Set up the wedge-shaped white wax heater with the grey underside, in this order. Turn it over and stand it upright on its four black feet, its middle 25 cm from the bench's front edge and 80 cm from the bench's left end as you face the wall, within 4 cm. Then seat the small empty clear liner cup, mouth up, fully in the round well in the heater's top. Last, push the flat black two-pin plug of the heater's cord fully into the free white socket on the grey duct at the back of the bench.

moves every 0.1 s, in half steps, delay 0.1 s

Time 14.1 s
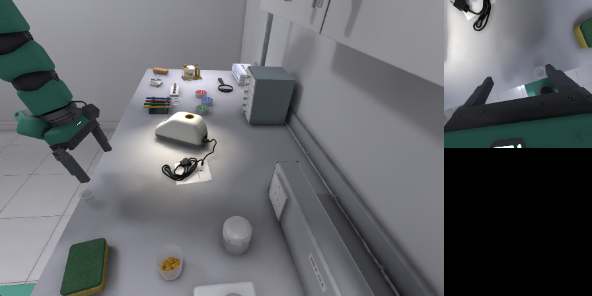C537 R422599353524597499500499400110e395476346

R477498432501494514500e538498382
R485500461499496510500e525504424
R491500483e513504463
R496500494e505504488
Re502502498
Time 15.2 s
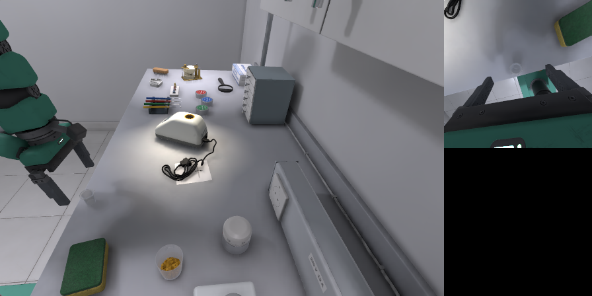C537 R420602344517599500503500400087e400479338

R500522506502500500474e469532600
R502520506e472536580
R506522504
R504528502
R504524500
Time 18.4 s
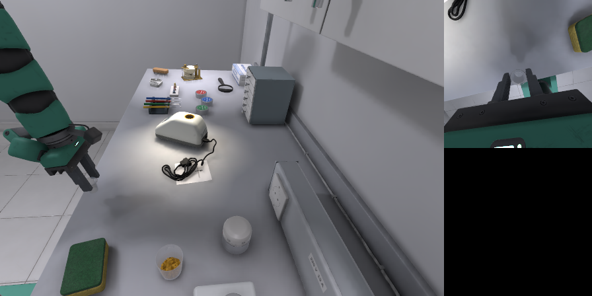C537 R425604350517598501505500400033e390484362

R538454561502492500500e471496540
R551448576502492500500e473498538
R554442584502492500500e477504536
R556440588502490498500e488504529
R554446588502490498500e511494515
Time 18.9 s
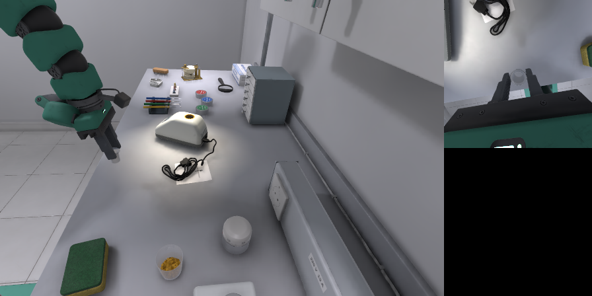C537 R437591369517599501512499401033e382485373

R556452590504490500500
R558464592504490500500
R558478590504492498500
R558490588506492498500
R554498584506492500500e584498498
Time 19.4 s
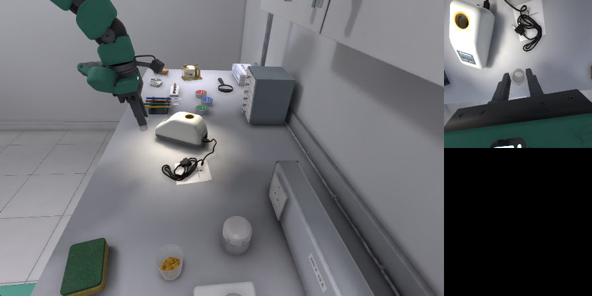C537 R451583391517599501520497402033e392488374

R552500580506492500500e588502500
R549508578504492500500e578526498
R549502574506494498500
R538498561506496500500
R529500544504496500500
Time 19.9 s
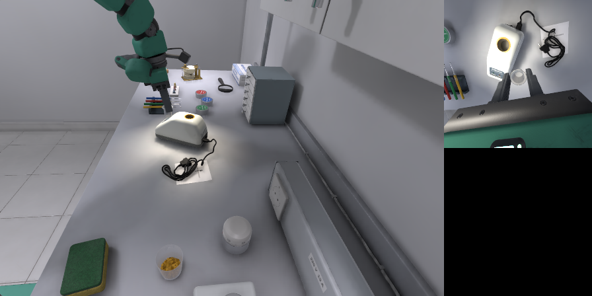C537 R463583411517599503526499403033e412494373

R516500523
R505498510
hold
hold
hold
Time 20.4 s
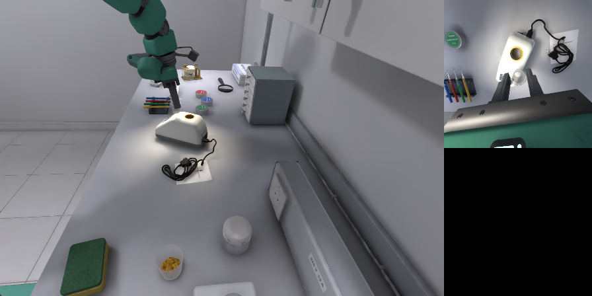C537 R466584415516599504527499404033e415496373

R512498503
R524500506
R528502506
R516500501
hold
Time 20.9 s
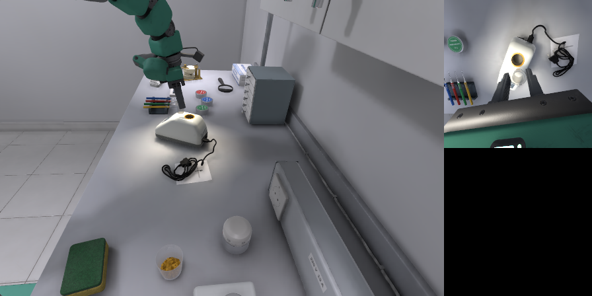C537 R471584416516599504527500404033e420499372

hold
hold
R502498502502488498500
R508498503502472498500
R512498505502456498500
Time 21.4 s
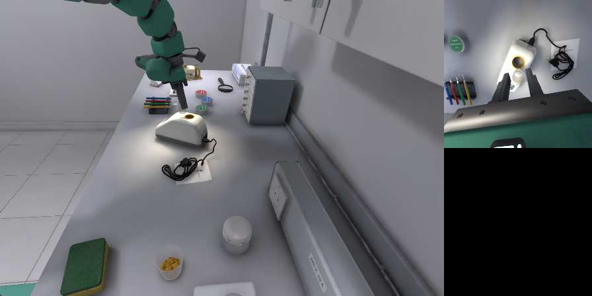C537 R472584417516598507536500407033e421500371

R516500507502444496500e522514479
R518502503502438496500e524514478
R518500505502440496500e523510482
R516500503502450496500e523510486
R508498505502464496500e515508489
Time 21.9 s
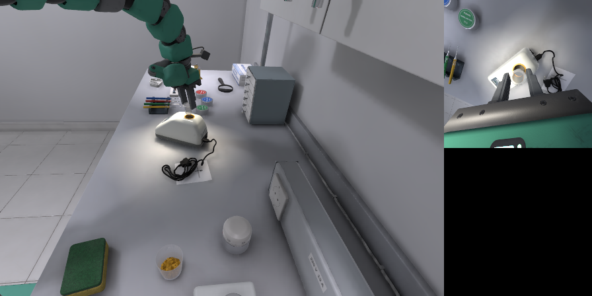C537 R476585418512598517578501437033e427504366

R504498502502480498500e508504495
hold
hold
hold
hold
R496500500
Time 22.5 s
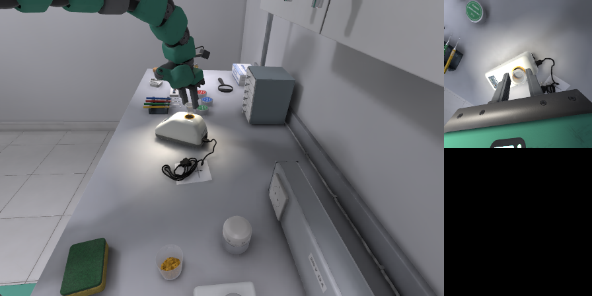C537 R477585418511598519583501444033e428504365

R494502500
R494508500
R496514498
R496518498
R498520500
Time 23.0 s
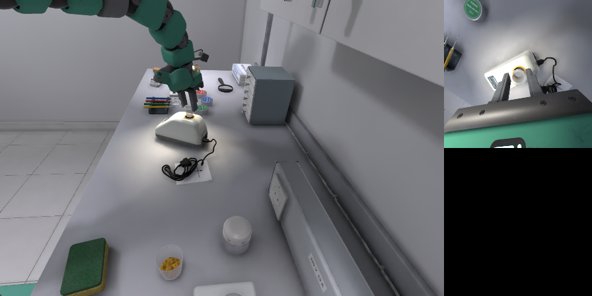C537 R476589418512598519583501444033e428505365

R498522500
R498522500
R496514500
R498508500
R498502500
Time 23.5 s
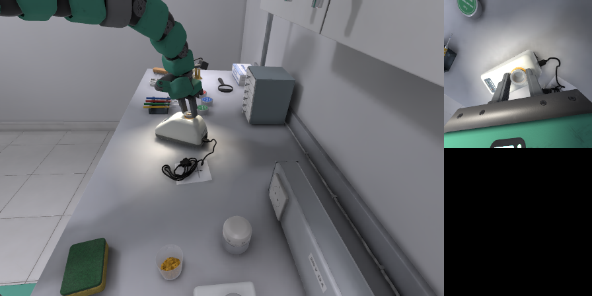C537 R476594418511598519583501444033e428508366

hold
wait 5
R500496500
hold
hold
hold
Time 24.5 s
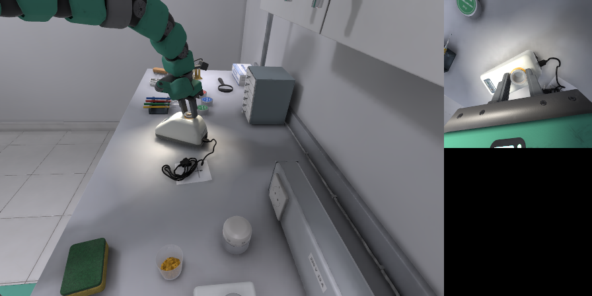C537 R476594418511598519583501444033e428508366

R498496500498500500515
hold
R498498500500500500500
hold
R500492498
R498484500
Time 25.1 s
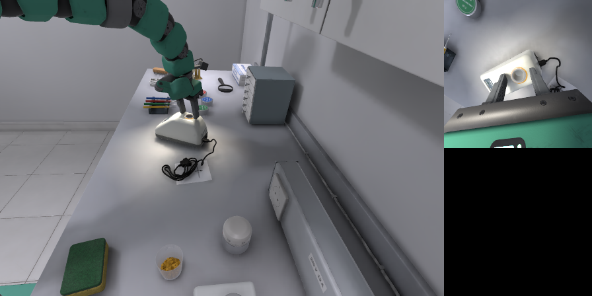C537 R476594418511598518583501444048e428508366

R496474496506510502500
R495466490514524505500
R493466481524538508500
R492472477531552508500
R492482469535562513500
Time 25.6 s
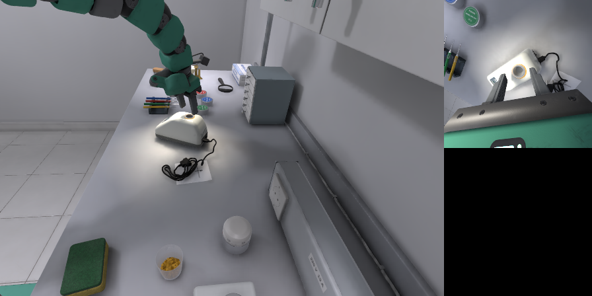C537 R475588416512595528569512429048e423499362

R495484464535568517500
R493488463536570523500
R491494463540574529500
R489502463542578535500
R490506465541578541500
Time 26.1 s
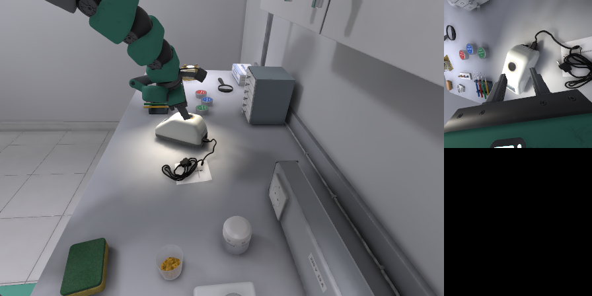C537 R474585406520585549508549413048e415491358

R490504465541576543500
R490508465539576543500
R488514465539576545500
R490520465535578547500
R494526466533576548500
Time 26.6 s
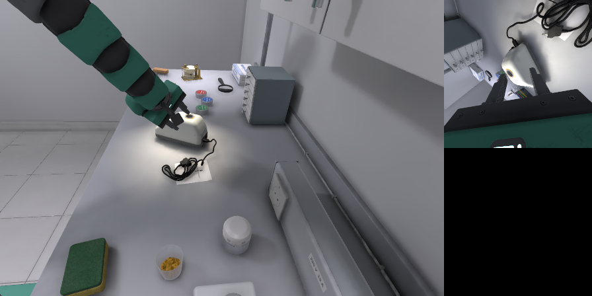C537 R472588396530574561435562457048e419490348

R492530467531576548500
R494530468531576548500
R492534467529578548500
R494536466525578546500
R492540465519578541500
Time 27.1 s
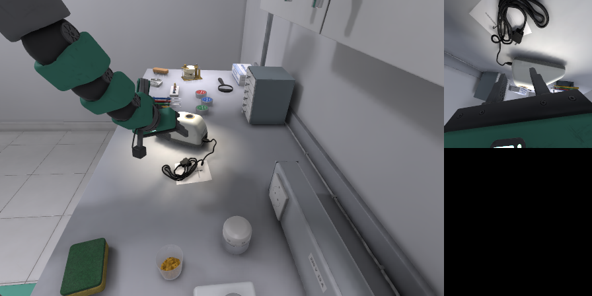C537 R471597387540573556408526530048e423494338

R493544463511576537500
R494538472506560528500
R495526482503542518500
R497512490501522510500
hold
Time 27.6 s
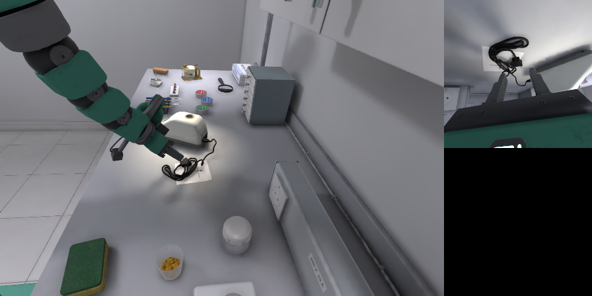C537 R470606380546580540434500575048e422497343

hold
R498498500498500498500
hold
hold
R502506502496500506474
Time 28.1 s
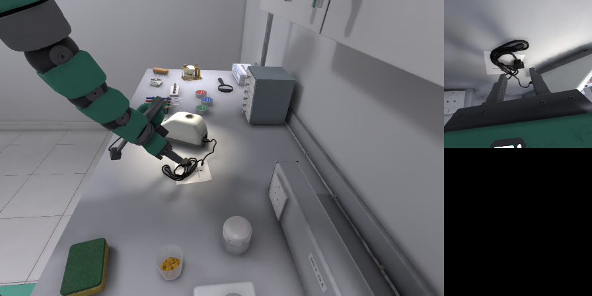C537 R469607380546580539435500576048e422497344

R502518504489500513500
R504530506482502521500
R506536504480504523500
R504534502485504517500
R504526500491502509500
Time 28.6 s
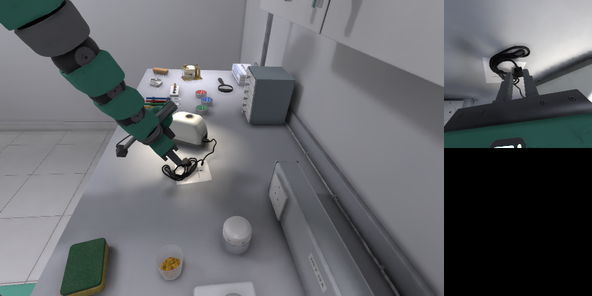C537 R471614381533590528437500577022e428502344

R500518500
R502512502
hold
hold
hold
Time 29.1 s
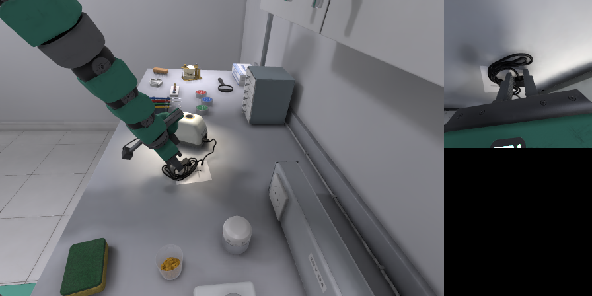C537 R471618382531592526437500578022e429505346

hold
hold
R500498500500500500478
hold
hold
hold
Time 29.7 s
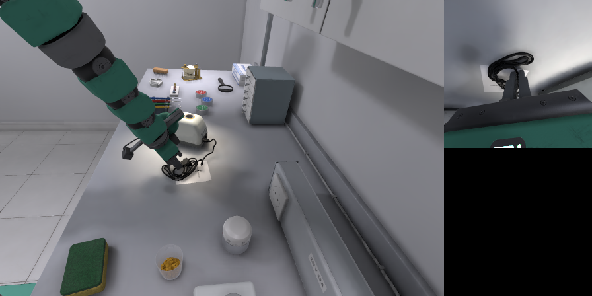C537 R471618382531592526437500578005e429505345

hold
hold
R498492500
R496488500
R492476497
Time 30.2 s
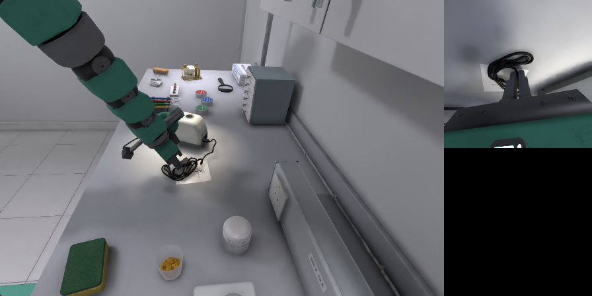C537 R471617382531591526437500578005e429504345

R490464497
R490442497500504500500
R490422499500508500500
R494398500500510500500
R496382498500514502500
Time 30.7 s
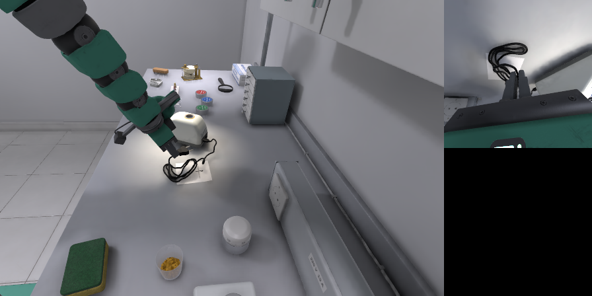C537 R469601381533591524441500581005e422490344

R498372498498516502500
R500370498498516502500
R509374493500516500500
R522382479500516500500
R541404465500518502500e494458466
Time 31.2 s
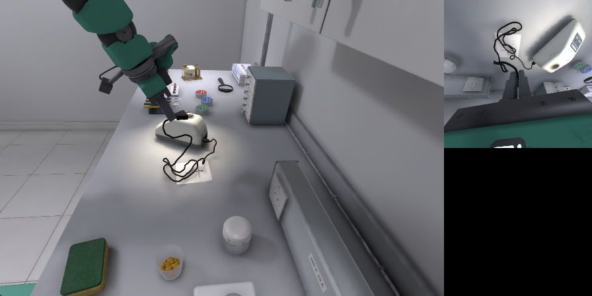C537 R471569378536591519453500588005e411468338

R562438448500520502500e519486463
R577480433498522500500
R586512424498524498500
R588536424498524498500
R583558426498524498500
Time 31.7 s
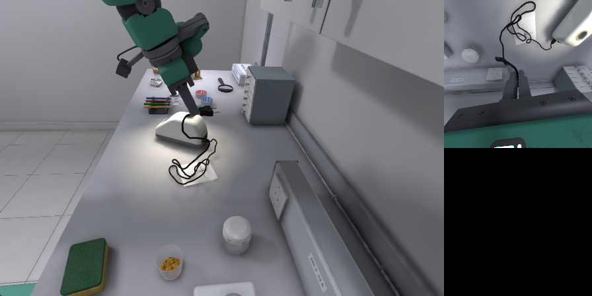C537 R491565362538592512471499596005e421472330

R577574431498524498500
R573582435500522498500
R564592442500518498500
R556594448498514496500
R545594459498510496500
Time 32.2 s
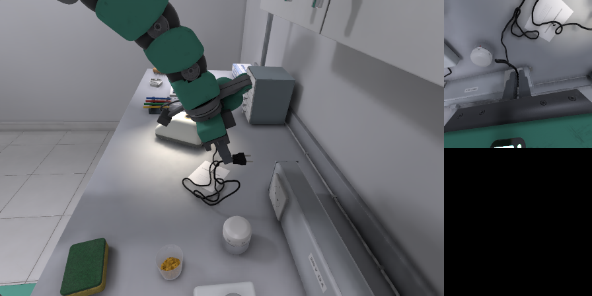C537 R510587346539592505488499599005e436491328

R536594468
R534578478
R531560488
R528536496
R522518498
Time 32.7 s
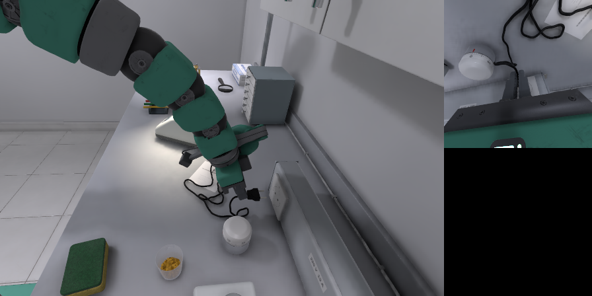C537 R519605342540592504490500600005e444509330

R512504499
R502500500500500500500
hold
hold
hold
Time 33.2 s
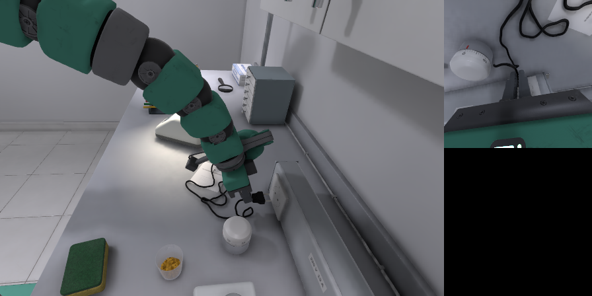C537 R520606342540592504490500600005e445511331

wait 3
R502498500
R506498500
R510498503498498500500
R510496503
R510496503
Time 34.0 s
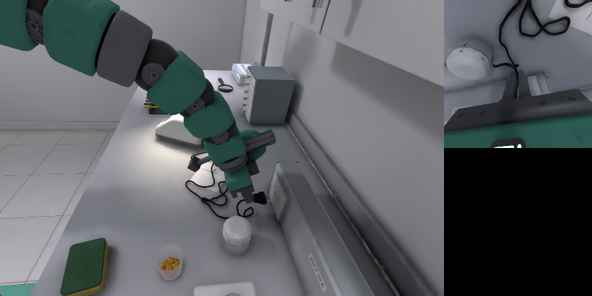C537 R522607342540592503489501599005e446513332

R510496503
R510496503
R510496501
R510496501
R510496501
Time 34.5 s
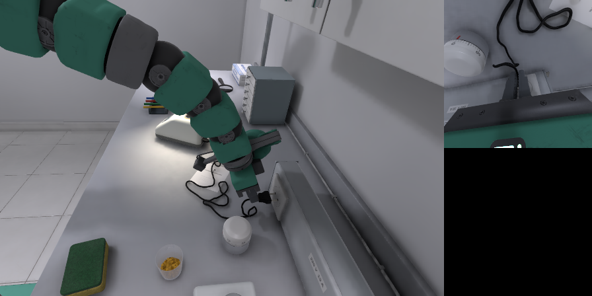C537 R525607343540592503489501599005e448515334

R508496501
R508496501
R512496501
R514496501
R512498501
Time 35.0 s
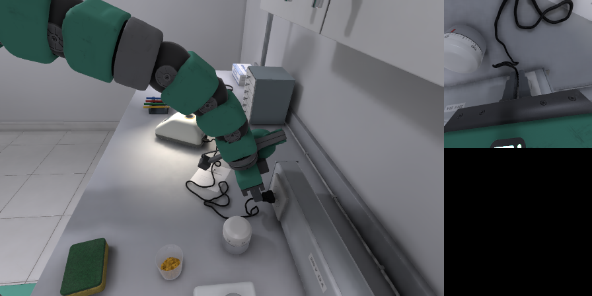C537 R527606343539592503489501599005e449517334

R512498501
R514498501
R514498501
R516496501
R516496501
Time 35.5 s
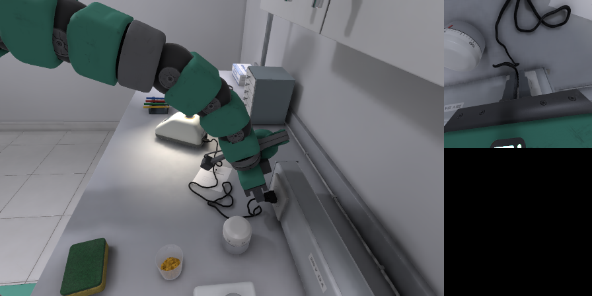C537 R528607343538592503489501599005e450518335

R518496501
hold
hold
hold
R508496501
R502496500
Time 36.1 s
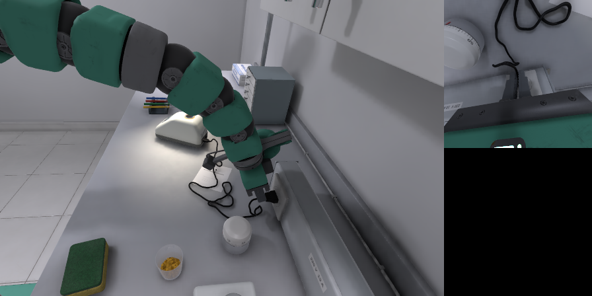C537 R529607343538592503489501599005e450519335

R498496500
R494496500
R492496499
hold
hold
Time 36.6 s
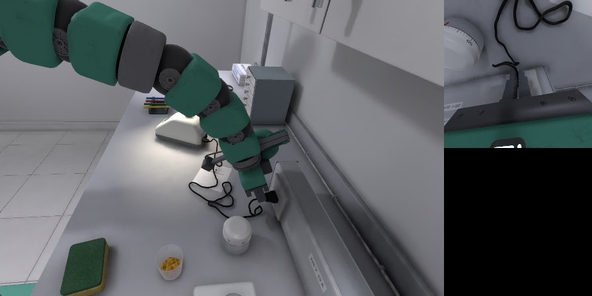C537 R529607343540591504489501599005e449517334

R498496500500500500500
hold
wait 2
R498496500500500500540
R498496500500500500540
R498496500500500500540
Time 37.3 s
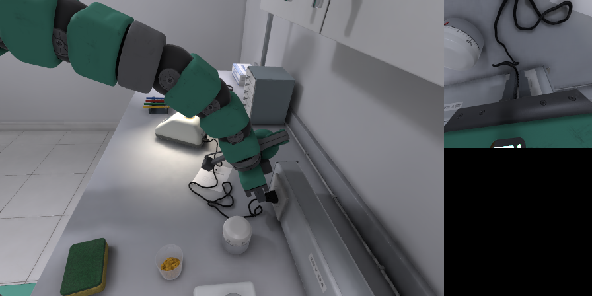C537 R529607343540591504489501599019e449518334

R498496500500500500525
hold
hold
R496494500
R492486499
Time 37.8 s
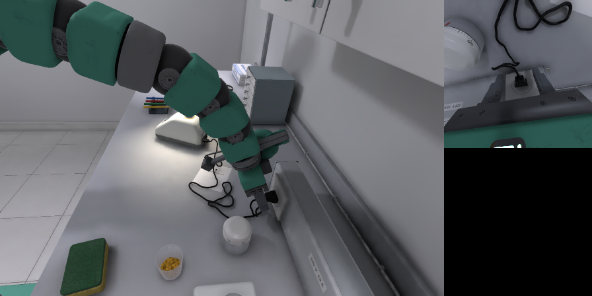C537 R529607343540591504489501599060e449517334

R486476503500500502500
R475466508500504506500
R463460515499508510500
R446456530501516516500
R435466543500522522500
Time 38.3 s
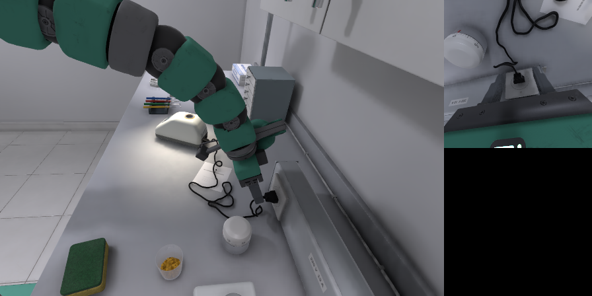C537 R523599345536593502493500600060e446508336

R430486555502524524500
R430506559502524526500
R431518563502524524500
R431528567502524524500
R433530563502522522500
